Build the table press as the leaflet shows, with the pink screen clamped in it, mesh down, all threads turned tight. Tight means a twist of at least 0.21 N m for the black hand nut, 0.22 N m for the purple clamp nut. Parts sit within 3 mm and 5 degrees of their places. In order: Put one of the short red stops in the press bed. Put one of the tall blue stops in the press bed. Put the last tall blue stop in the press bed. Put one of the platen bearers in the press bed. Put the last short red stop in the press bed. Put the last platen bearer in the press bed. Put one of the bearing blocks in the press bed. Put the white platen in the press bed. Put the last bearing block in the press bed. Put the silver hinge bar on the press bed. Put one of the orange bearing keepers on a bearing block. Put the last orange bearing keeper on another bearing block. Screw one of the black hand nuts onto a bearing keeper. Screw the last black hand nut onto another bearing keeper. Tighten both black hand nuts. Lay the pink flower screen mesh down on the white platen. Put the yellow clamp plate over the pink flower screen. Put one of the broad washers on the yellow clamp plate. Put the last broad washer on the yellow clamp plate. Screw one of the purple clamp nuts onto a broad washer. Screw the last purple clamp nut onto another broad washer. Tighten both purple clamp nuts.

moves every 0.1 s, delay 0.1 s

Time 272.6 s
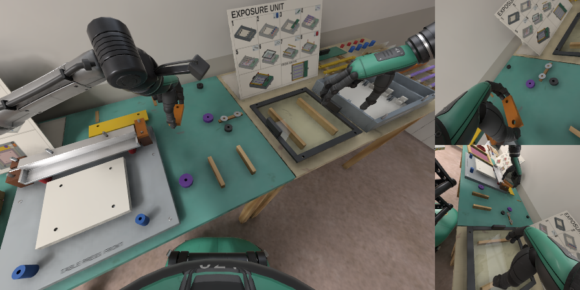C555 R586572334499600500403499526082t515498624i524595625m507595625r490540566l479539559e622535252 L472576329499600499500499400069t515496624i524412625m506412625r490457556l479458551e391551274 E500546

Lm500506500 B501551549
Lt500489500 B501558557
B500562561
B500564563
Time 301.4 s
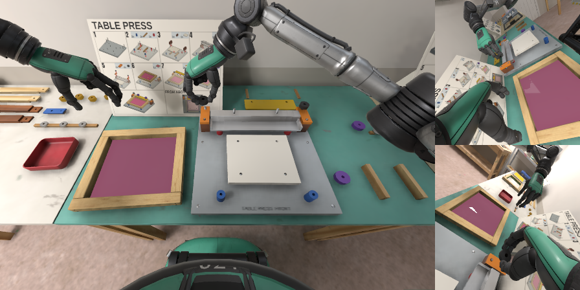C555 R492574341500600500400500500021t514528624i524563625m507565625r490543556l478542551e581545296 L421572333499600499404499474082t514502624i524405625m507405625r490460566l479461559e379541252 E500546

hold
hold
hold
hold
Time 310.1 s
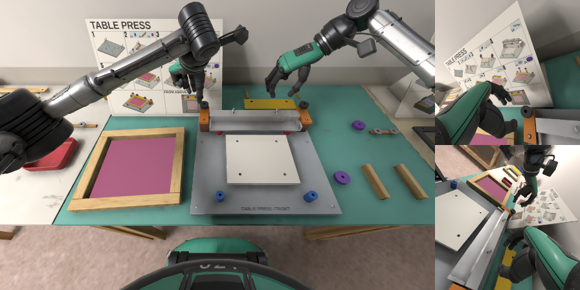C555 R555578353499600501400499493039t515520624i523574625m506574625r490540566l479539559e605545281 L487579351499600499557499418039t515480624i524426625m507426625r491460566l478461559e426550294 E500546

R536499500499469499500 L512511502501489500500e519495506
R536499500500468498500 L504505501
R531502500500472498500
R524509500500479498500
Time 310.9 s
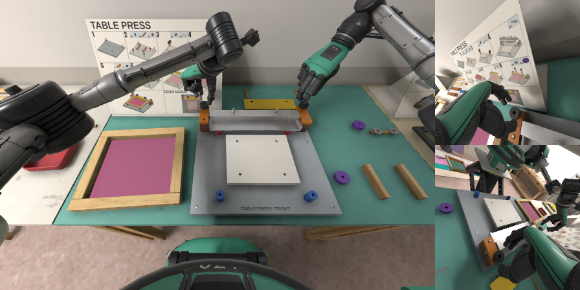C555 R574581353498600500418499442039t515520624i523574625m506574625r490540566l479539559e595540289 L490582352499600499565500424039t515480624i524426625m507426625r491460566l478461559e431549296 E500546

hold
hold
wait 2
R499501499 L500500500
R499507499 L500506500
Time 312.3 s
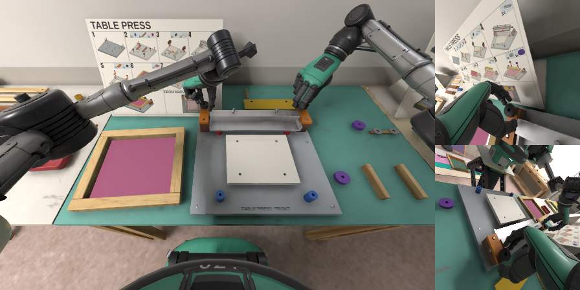C555 R574588353500600500418500442039t515520624i523574625m506574625r490540566l479539559e595543289 L490588352499600499565500424039t515480624i524426625m507426625r491460566l478461559e431552295 E500546

hold
Rt500505500i500495500m500494500 Lt500494500i500505500m500505500
Rt500510500i500489500m500489500 Lt500489500i500511500m500511500
Rt500503500i500498500m500498499 Lt500495500i500502500m500502500
Rt501514497i499494499m500494498r500500498l500501498 Lt501485497i499506499m499506498r500500498l501500498
Rt500501500i500501500m500496500r501500500l500500501 Lt502475491i498511496m499511495r500500497
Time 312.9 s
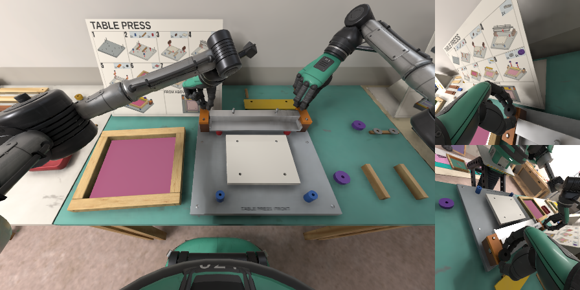C555 R574588353500600500418500442026t515526624i524568625m506568625r490540566l479539559e595544289 L490588352499600499565500424026t515473624i524432625m507432625r491460566l478461559e431552295 E500546

Rt500497501m500496501l500500501 Lt503468487i498516495m499515494l501500497
Rt501504499i500497499m500499499r500500501l500500501 Lt504470488r500500497l501500497
Rt502518495i499491498m500494497r499500498l500500498 Li498516495m500514494r500500497
Rt502520494i499490497m500493496r500500497l501500497 Lt504470488m500514495l500500498
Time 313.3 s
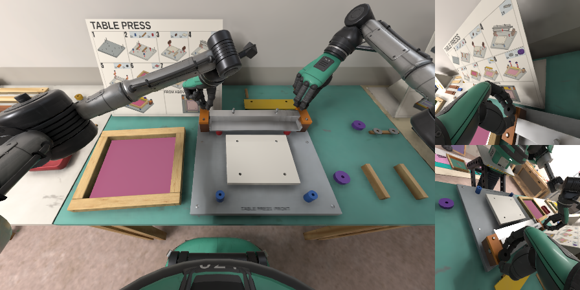C555 R574588353500600500418500442024t515528624i523567625m506566625r490540566l478539560e595544289 L490588352499600499565500424020t514470624i523434625m506434624r491460562l479461556e431552295 E500546

Rt502519494i499490497m500492497r500500497l501501497 Lr499500497l500500498
R500500499500512500500t502519493i499489497m500491496r500500497l501501497 L499499500500512500500i498515496m500513495l500500498
R500500499500533500500t503522493i498487497m500489497r500500497e531508477 L499500500500532500500t504471488i498514496r500499497l500499498
R500499499500548500500t503524492m499489496r500500497l500500498 L499500500500548500500t504472489i499513496m500511495r500499498l500499498
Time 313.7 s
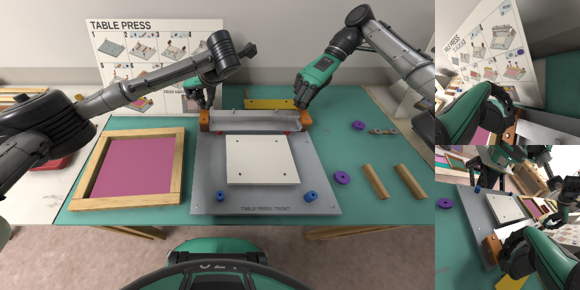C555 R574588352500600500412500452020t514530623i524566625m506565624r490540562l479540556e600545285 L490588352499600498556499417020t515470624i523435625m506435624r490460559l479461553e426551294 E500546

R500499498500554501500t504527490i498485495m499487495r500500497l500500498 L499500500500554500500t504474490i499512496m500511496r500499498e455494484
R500500499500555501500t505529488i498485495m499487494l500500498 L499500500500554499500t503475490m499510496r500499499l500499499
R500500499500555501500t505527489i498486495m500488495r500501497l500501498e536496455 L500500500500554499500t502476491i498511496
R500499499500554501500t506526491i498487496m500489496l500501498 L500500500500554499500m500509496r500499499l500499499
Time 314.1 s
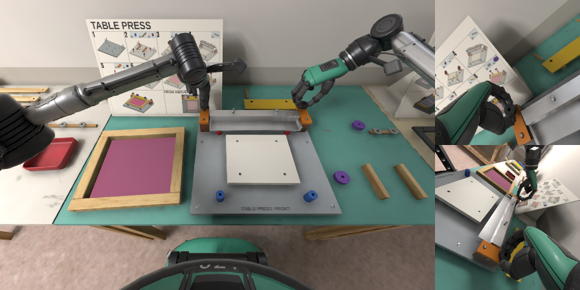C555 R574588352501600499404501527020t513530624i524565625m505564624r490540559l479540553e617547267 L489589352498600498484498401020t516470624i524434625m506435624r490459557l478459552e410550287 E500546

R500499498500553501500t505525491m500490496 L500500500500553499500r499499499l500499499
R499500498500552501500t505523492i498487496r499501499l500501499 L500500500500552499500t502475490i498513496m500510496r499499499
R498500498501551500500t504522492i498488496m500490496l500501499 L500500500500551498500
R498500498500550500500t504521493m500491496r500501499 L500500501500550498500t502473490i498514496m499511496r500499500
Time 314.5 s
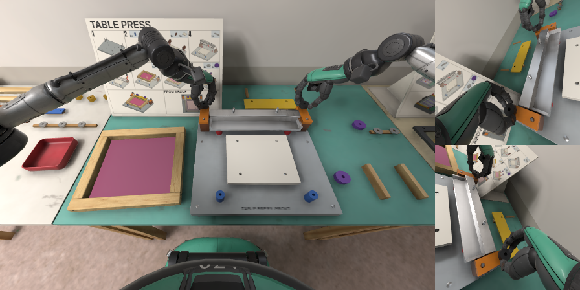C555 R574588352500600498448501586020t514530624i524566625m506565625r490541557l478542552e623543256 L489588352497600499420497440021t516470624i523434625m506435624r490458556l478458551e407549285 E500546

R498500499500552500500t504520493r500502499 L500500501500551499500
R498500499500554500500t505521493m500490496 L501500501500553500500t501473490
R498500500500555499500t505522492i498486496m500489496e485508526 L501500500499554500500
R497499500500555499500 L501500500499554500500
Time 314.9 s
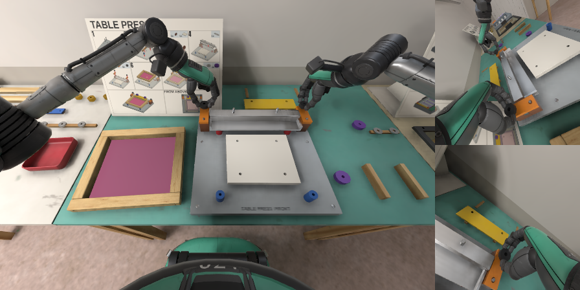C555 R574588352499600499521501598020t514531624i524566625m506565625r490543556l478542551e620545262 L489588352499600499400499509020t516470624i523434625m505435624r490457556l478458551e421549293 E500546

R498499501500555499500t505523492 L501500500500554500500t500474490
R498499500500548499500 L501500499500548500500
R498499500499529499500 L501500499499529501500
Rt504523492m500490496
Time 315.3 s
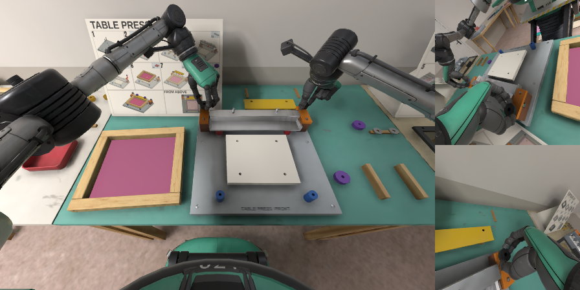C555 R573588352499600500580501561020t515530624i523566625m506565625r490543556l478542551e610549274 L489588352501600499430501572020t516470624i523434625m505435624r490457556l478458551e442543299 E500546

Lt500475490i499513496m501509496
hold
R498499500500499500500t503515496i499491498m500494498 Lt500483495i499508498m500506498
R498499500500498500500t501503499i500498499m500498499 L500500499501498501500t500496499i499502499m499502499
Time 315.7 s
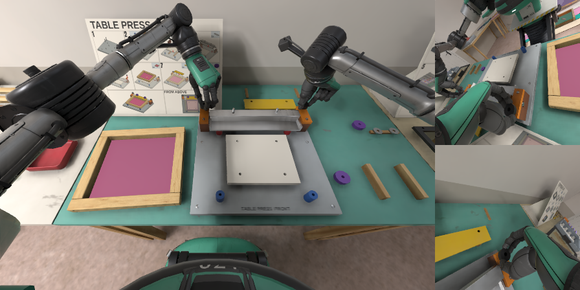C555 R573588352500600499582501557020t515530624i523566625m506565625r490543556l478542551e610549275 L490588352500600499433501574020t515470624i523434625m506435624r490457556l478458551e443542299 E500546

R499499500500494500500t500499500i500501500m500501500 L500500499501494501500t501500500i499499500m499500500
R499500500500484500500t500499500i500501500m500501500e511494490 L500500499500485501500t501501500i500498500m500499500e477505497
R499500500500472500500t500498500i500502500m500502500 L500500500500473500500t501501500i500497500m500498500
R500499499500458501500t500498500i500502500m500502500 L499500499500458500500t501501500i500497500m500497500
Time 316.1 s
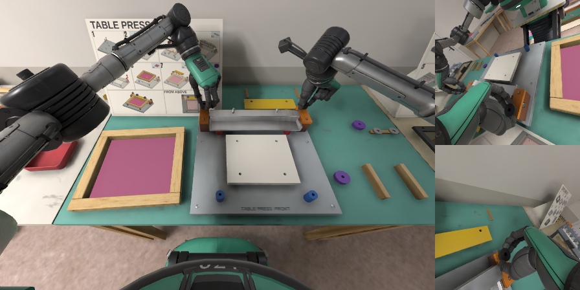C555 R573588352500600499572501570024t515528624i524568626m506567625r490543556l478542551e614547271 L490588352499600499422500563025t515474624i523433625m505434624r490457556l478458551e434545297 E500546

R500499499500448501500t500494500i500505500m500505500r500499502l500499501 L499500499501448500500t501504499i500495500m500495500r500501502l500501501
R501499498501444501500i500503500m500505500r500496503l501498505 L498499498501443500500t500505500i500497501r500501504l501503503e444510476
R501499499501444501500i500501500m500503500r500499505l500499503 L499499498501444500500t499504500i501499500l501502505
R502498500501447502500r500499503l501498506 L500499499501447499500i501500500m501498500r500501506
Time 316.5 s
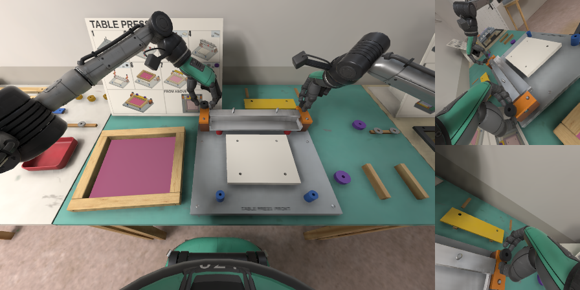C555 R573588352501600498506502600034t515523624i524572626m506572625r490541558l478540554e623543258 L489589352498600499400498494034t516478624i523428625m505429624r490458559l478460553e413549289 E500546

R502499501501450502500r500501505 L501500499501451499500m501499501l500500502
R503500502501451502500 L500500499501452499500r500501505l500500503
R502500502501451501500r500501503l500500502 L500500500501451500500r500501503
R501500501500449501500r500500502e486507525 L500500500500449500500r500500502l500500503
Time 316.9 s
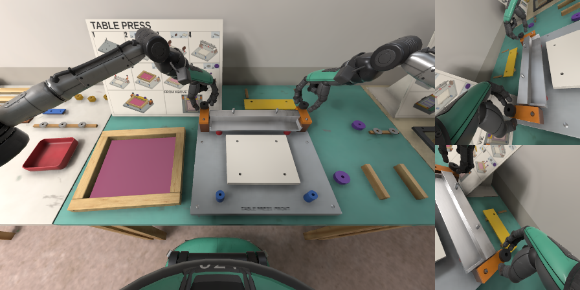C555 R574588352500600499438501578035t515522624i524572626m506572625r490541563l479539558e622544259 L489589352498600499429498430035t515479624i524428625m506428625r490460565l478461557e406549285 E500546

R500499501500446501500l500500501 L501499500500446500500r500500501
R500499502500443501500 L501499501501444501500
R499500501500442500500r500499501 L501499501501443501500l501500501
R499500501500442500500 L501499501501442501500
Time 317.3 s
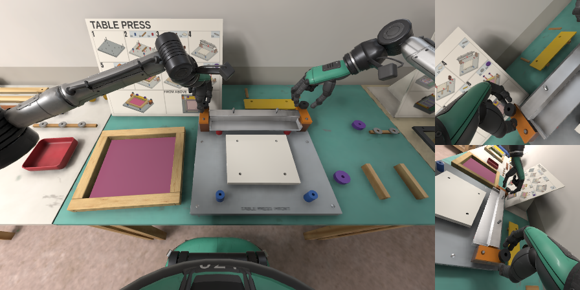C555 R574588352499600499401499511035t515522624i524572626m506572625r490541565l478539559e610547275 L489589352499600499498499400035t515479624i524428625m506428625r490460566l478461559e415550290 E500546

R499500501500442499500e450487547 L500499500500442501500e551503518
R499499500500454499500 L500499499500455502500
R499498499499476499500 L500499499500477502500
hold
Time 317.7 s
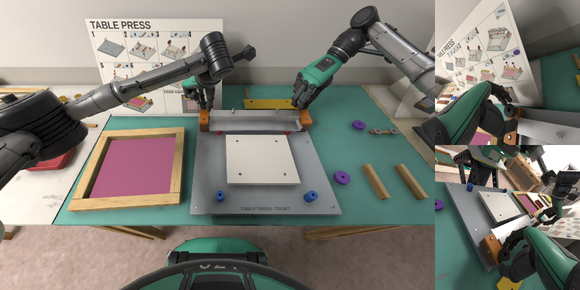C555 R573588353499600500417499444035t515522624i524572626m506572625r490540566l478539559e595543288 L490589352499600499563500423035t515479624i524428625m506428625r490460566l479461560e430552295 E500546

hold
hold
hold
hold
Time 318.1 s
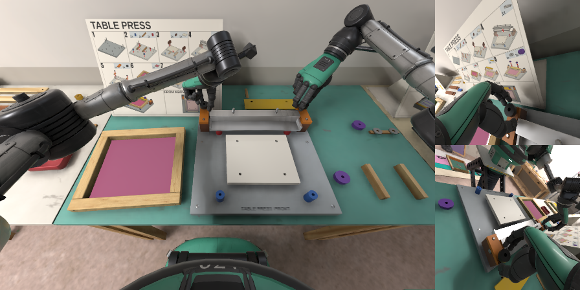C555 R573588352499600499419499442035t515522624i524572626m506572625r490540566l478539559e594543289 L490589352499600499565500424035t515479624i524428625m506428625r490460566l479461560e431552295 E500546

R500500500
hold
R501500500
hold
R500500500
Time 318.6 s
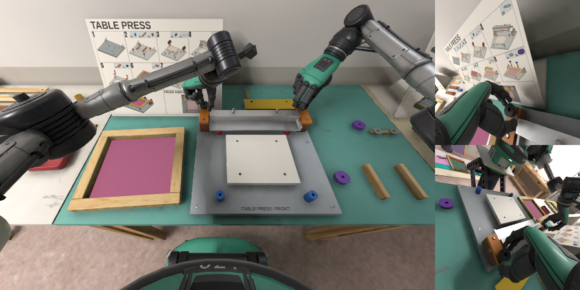C555 R574588353500600499419499442035t515522624i524572626m506572625r490540566l478539559e594543289 L490589352498600499565500424035t515479624i524428625m506428625r490460566l479461560e431552295 E500546

Rt500502500i500497500m500498500 Lt500498500i500502500m500503500
Rt500507500i500495500m500492500 Lt500492500i500508500m500505500
Rt500509500i500495500m500490500 Lt500490500i500504500m500505500
Rt500503500i500494500m500495500 Lt500496500i500505500m500505500
Ri500499500m501500500 Lt500501500i500501500m500503500
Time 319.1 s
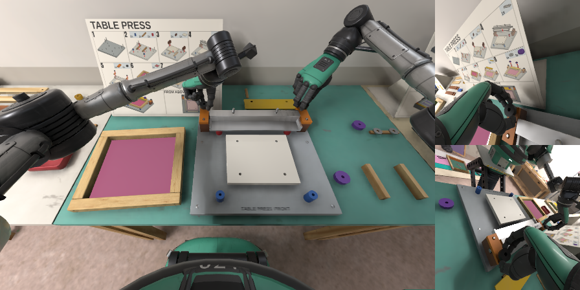C555 R574588353500600499418499442024t515527624i524567626m506566626r490540566l478539559e594543289 L490588352498600499565500424024t515473624i524433625m506434626r490460566l479461560e431552295 E500546

Rt501510497i499494498m500495497r500500499l501500499 Lt501490497i499507499m500506498r500500499l500500499
Rt502523492i498489496m500489495r500500497l501500497 Lt502476492i498512496m499511495r500500497l500500497
Lt503468487i497517494m499515493
R500499500500503500500t503521493i499488496r500500497 L500499500500503500500r500500497
R500499499500522500500i499488497r500500497l501500497 L500499500500521500500i498517495m500514494r500500497l501499498
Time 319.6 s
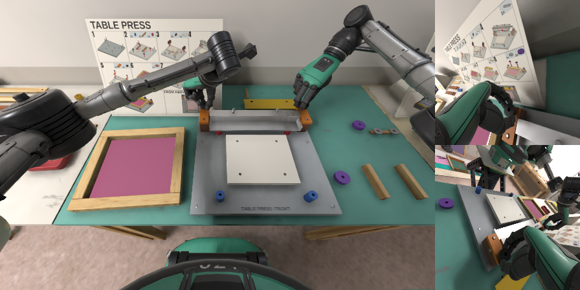C555 R574589353500600499418499443020t514530623i524566625m506565624r490540563l479539557e594543289 L490589352498600499564500423020t514470624i523435625m506436625r490460563l479461557e430552295 E500546

R500499499500542500500 L499499500500541500500t504470488l501499498
R501499498500552500500t503522492m499490496r500500497e547509458 L499499499500552500500t504472489i498515495m500513495r500500497l501499498e454494485
R501499498500554500500t504525491i497487496m499489496r500500497l500500498 L499500499499554499500t504474490i498514495m500511495r500500497l500500498
R500499498500555500500t504526490i497486495m499488495 L500500500499554499500t503477492i498513496m500510496l500500498
